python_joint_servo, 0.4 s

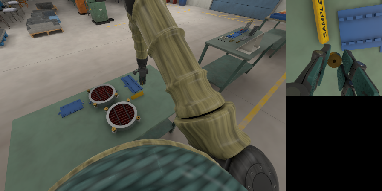R joints 123 -3 -15 93 25 -34 77, 794 -328 121, -1 0 -100, 97 -24 -1, 24. Torso joints 783. Base. Camera 122 -32 778, 60 -27 -76, -41 -91 0
arm.servo_j([2.145, -0.049, -0.258, 1.618, 0.436, -0.597, 1.340])
arm.gripper.move(0.024)
torso.move(0.783)
base.move(0.000, 0.000, 0.000)

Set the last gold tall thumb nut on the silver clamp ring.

arm.servo_j([2.112, -0.066, -0.145, 1.495, 0.264, -0.647, 1.052])
arm.gripper.move(0.001)
